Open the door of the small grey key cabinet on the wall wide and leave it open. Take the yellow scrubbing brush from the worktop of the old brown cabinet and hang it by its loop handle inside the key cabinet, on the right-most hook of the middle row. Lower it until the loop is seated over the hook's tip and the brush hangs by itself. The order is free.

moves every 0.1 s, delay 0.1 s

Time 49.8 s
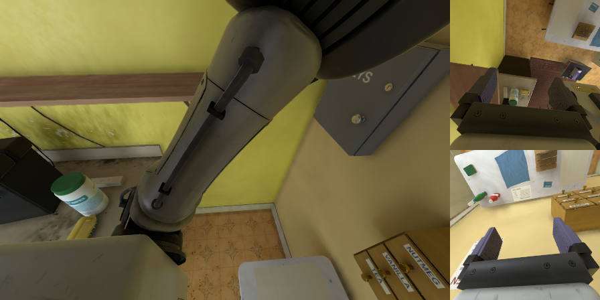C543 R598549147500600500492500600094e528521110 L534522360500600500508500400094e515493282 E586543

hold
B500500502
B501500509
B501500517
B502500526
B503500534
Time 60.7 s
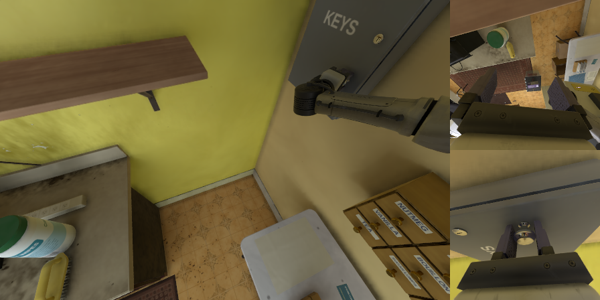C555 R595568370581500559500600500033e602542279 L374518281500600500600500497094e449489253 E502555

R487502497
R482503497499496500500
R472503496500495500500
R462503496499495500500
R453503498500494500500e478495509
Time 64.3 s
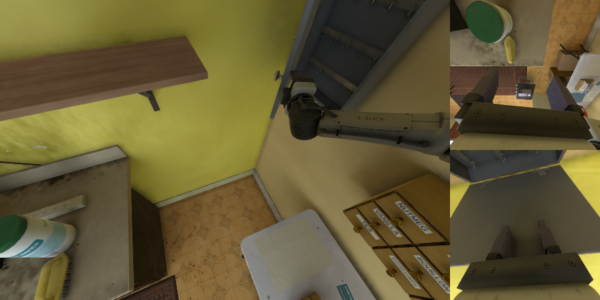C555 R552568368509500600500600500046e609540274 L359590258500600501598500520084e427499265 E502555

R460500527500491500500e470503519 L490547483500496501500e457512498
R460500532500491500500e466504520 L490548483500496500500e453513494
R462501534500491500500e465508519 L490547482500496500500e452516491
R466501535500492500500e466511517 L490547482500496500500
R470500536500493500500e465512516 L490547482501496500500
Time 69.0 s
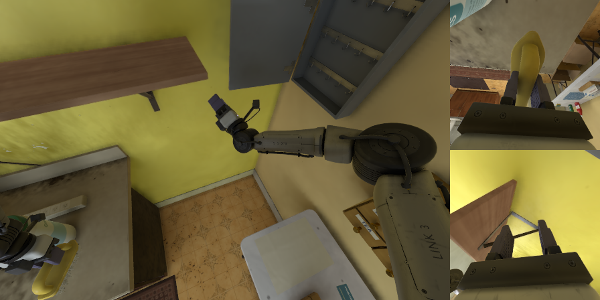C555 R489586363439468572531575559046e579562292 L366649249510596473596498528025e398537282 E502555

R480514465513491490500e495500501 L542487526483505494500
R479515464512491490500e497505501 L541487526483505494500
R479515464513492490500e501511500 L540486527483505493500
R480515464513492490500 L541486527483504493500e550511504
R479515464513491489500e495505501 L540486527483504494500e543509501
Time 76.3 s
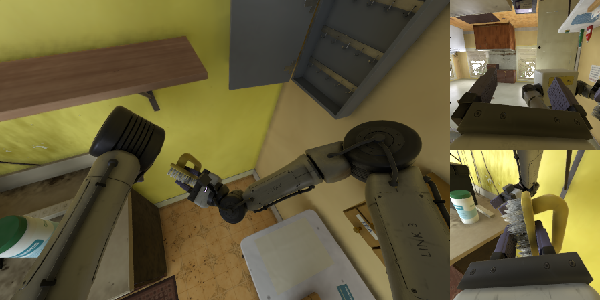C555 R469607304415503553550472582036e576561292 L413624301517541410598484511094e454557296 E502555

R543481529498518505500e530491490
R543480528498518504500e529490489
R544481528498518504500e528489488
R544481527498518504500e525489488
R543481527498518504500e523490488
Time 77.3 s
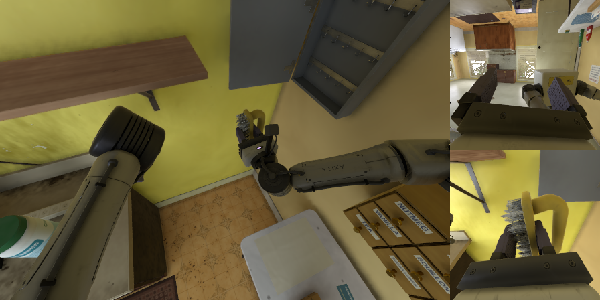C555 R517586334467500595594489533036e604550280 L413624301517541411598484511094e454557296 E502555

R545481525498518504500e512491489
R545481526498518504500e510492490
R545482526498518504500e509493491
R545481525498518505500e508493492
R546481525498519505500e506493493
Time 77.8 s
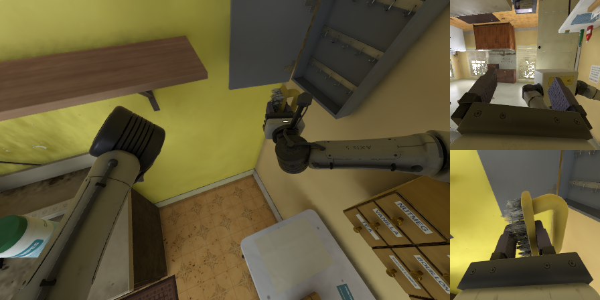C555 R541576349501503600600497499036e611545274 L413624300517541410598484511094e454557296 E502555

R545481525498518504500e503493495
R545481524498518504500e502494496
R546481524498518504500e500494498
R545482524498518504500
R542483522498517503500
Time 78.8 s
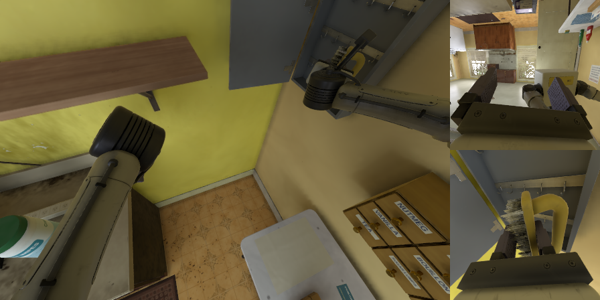C555 R583560371554514583583508445036e611541272 L413624301517541410598484511094e454557296 E502555

hold
hold
R508502503
R517504506
R523504508
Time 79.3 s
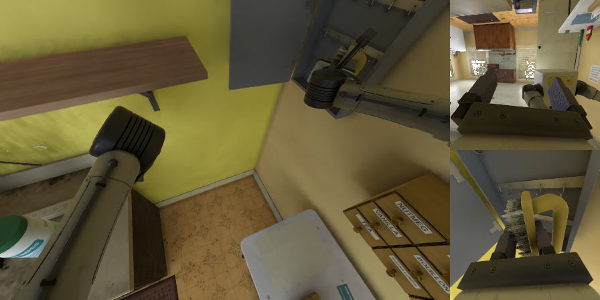C555 R584560372554514583583508444036e612541272 L413624301517541410598484511094e454557296 E502555

R523503508e506502496
R520503507
R516501506
R513500506
R511499505
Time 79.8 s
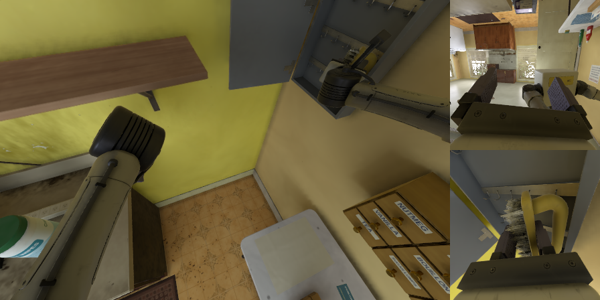C555 R596562376554514583583508444036e615543270 L413624301517541410598484511094e454557296 E502555

R507499503
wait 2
R500500500
hold
R502500501
R504500502
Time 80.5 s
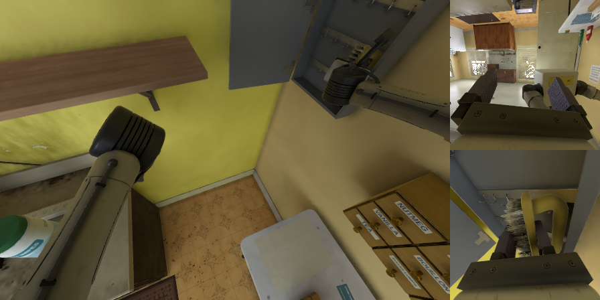C555 R599562378554514583583508444036e615544270 L413624301517541410598484511094e454557296 E502555

R506500502
R506499502
R499500500
hold
hold
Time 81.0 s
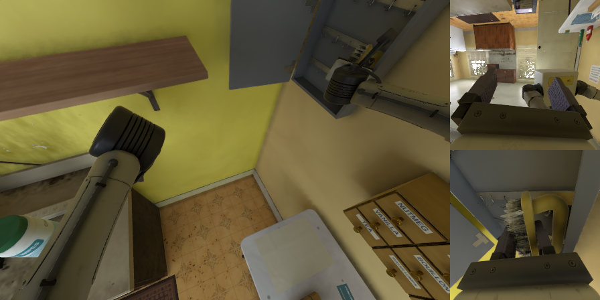C555 R600562378555514583582508444036e616544270 L413624301517541410598484511094e454557296 E502555

hold
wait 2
R500501500499500500500
R499502500499500499500
R499502500498500499500
R500502500
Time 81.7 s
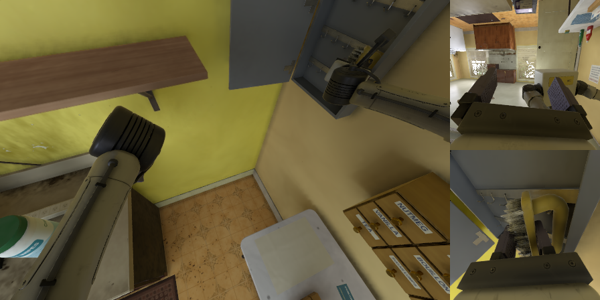C555 R599562378554515583583507444036e615544270 L413624301517541410598484511094e454557296 E502555

R500501500498499499500
R500502500
hold
hold
hold
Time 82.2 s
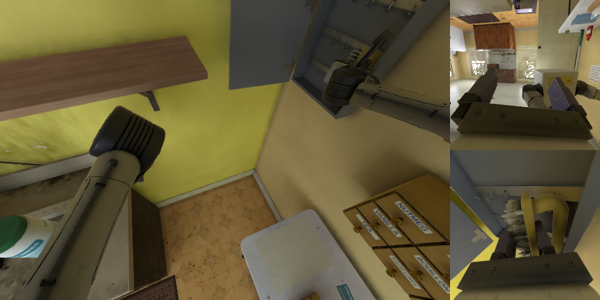C555 R599563378554516583583505445036e615544270 L413624301517541410598484511094e454557296 E502555

R501501500500500500514
R500501499
R496500494
R491498487
R487496481
R485494478500500500540
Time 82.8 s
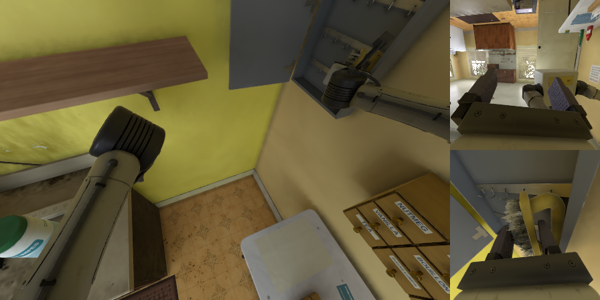C555 R597563374554516583583504445050e617543269 L413624301517541410598484511094e454557296 E502555

R483491475500500500540
R482488472500500500536e504488491
R480485471
R480484471
R484487477
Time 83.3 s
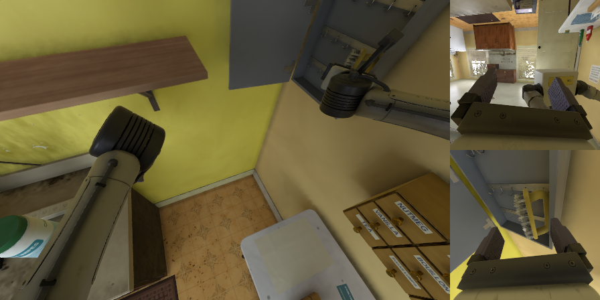C555 R587557359554516583583504445090e619538264 L413624301517541410598484511094e454557296 E502555

R490491484
R495497493
R498499498
hold
hold
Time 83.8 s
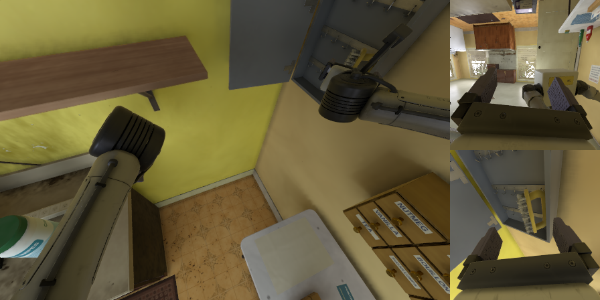C555 R583554353554516583583504445094e620536262 L413624301517541410598484511094e454557296 E502555

R504503505500500499494
R507507510500500498500
R509510513501500497500
R510511514501500497500
R510512515501500497500
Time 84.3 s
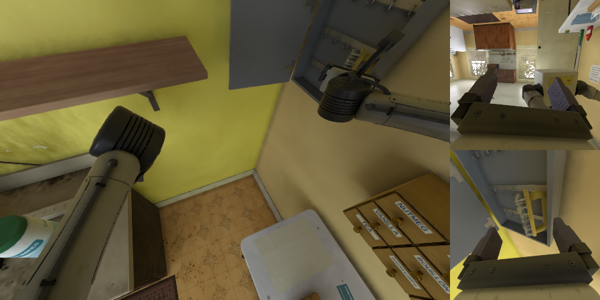C555 R586557358555514583583502445092e620538264 L413624301517541410598484511094e454557296 E502555

R510511515501500497494
R510510515501500497500
R510508515501500498494
R509506514e497502504
R509504513500499499494e497500503
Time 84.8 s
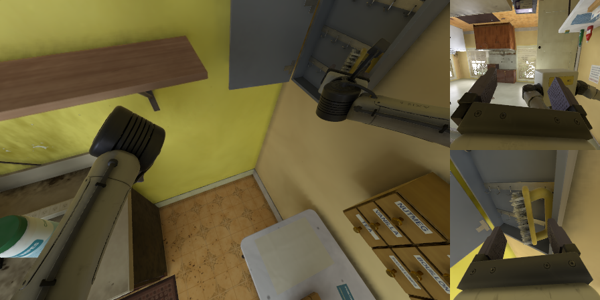C555 R592562366555510583583499444076e619542267 L413624301517541410598484511094e454557296 E502555

R509502512
R509502512500500500494
R508501513
R508502513500500500494
R508502511
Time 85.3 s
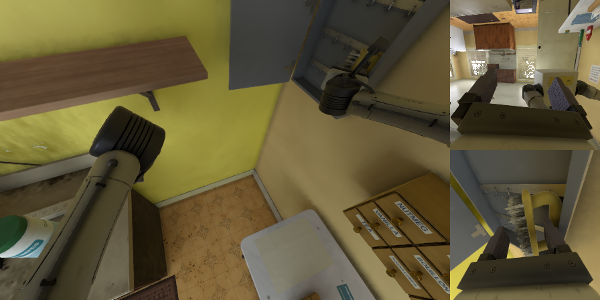C555 R597564374555509583583499445058e617543269 L413624301517541410598484511094e454557296 E502555

R507501509500500500494
R504500506
R501500502500500500496
hold
R500500500500500500494
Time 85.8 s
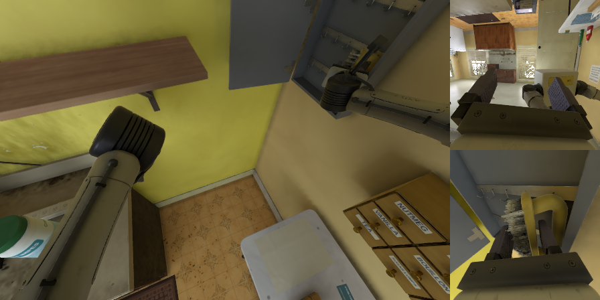C555 R599564377555509583583499445048e616544270 L413624301517541410598484511094e454557296 E502555

R500500500
R500500500500500500494
hold
R500500500500500500494
hold
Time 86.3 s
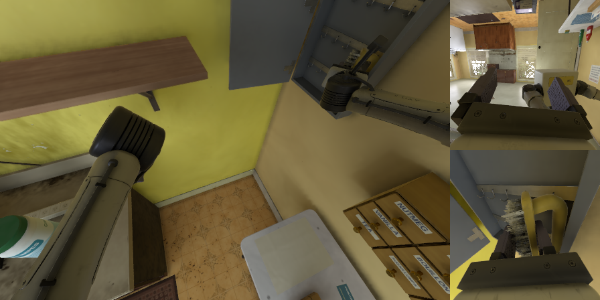C555 R599564377555509583583499445037e616544270 L413624301517541410598484511094e454557296 E502555

R500500500500500500494
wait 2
R501498500499500502500
R501495501499501504500
R502495503498501506500
R502497504498500506500
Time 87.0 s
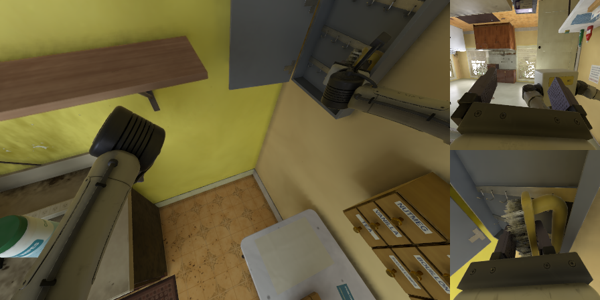C555 R599563377555513582583501444036e616544270 L413624301517541410598484511094e454557296 E502555

R501500502
R501502501499500500500
R500503500
R500503500499499500500
hold
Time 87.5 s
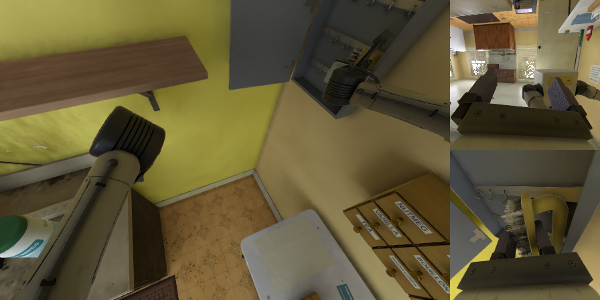C555 R599563378554517582583503444036e615544270 L413624301517541410598484511094e454557296 E502555

hold
R501501501
R501501501499500500514
hold
R501501501
hold
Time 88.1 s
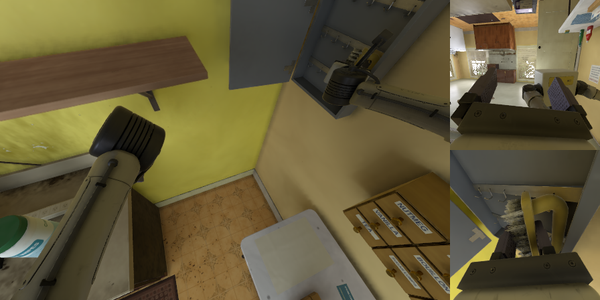C555 R599563378555517582583502444036e615544270 L413624301517541410598484511094e454557296 E502555

hold
hold
hold
hold
R495498494
R490497487
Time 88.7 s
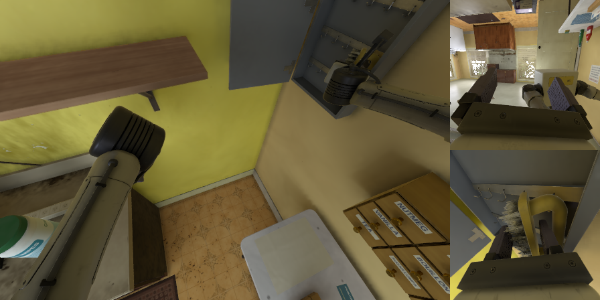C555 R600564378554517582583502445050e616544270 L413624301517541410598484511094e454557296 E502555

R487496482
R485494479500500500540
R482491475500500500540e504489492
R481488473500500500540e503487491
R479485471500500500540
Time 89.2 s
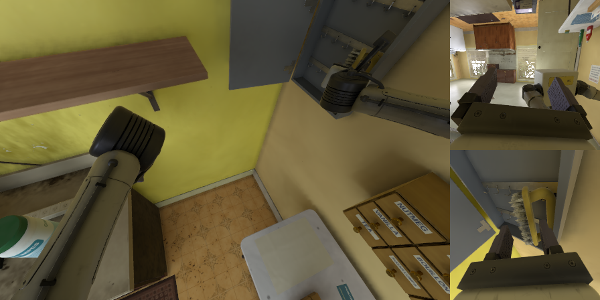C555 R591560366554517582583503445052e618541266 L413624301517541410598484511094e454557296 E502555

R479484471500500500537
R484487477
R490491485
R495495493
hold
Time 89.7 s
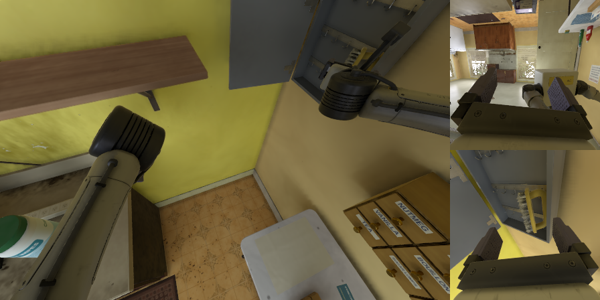C555 R583553354554517583583503445094e619535263 L413623301517541410598484511094e454557296 E502555

hold
hold
hold
hold
hold
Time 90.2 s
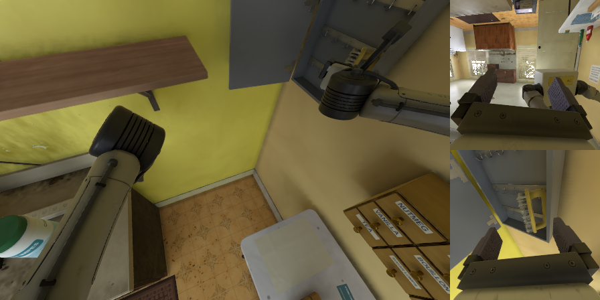C555 R583553354554517582583503445094e619535262 L413623301517541410598484511094e454557296 E502555

hold
hold
hold
hold
hold
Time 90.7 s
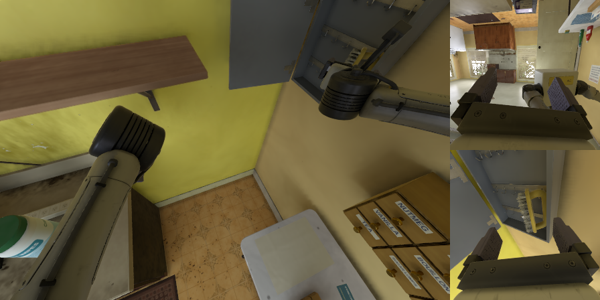C555 R583553354554517582583503445094e619535263 L413623301517541410598484511094e454557296 E502555

done
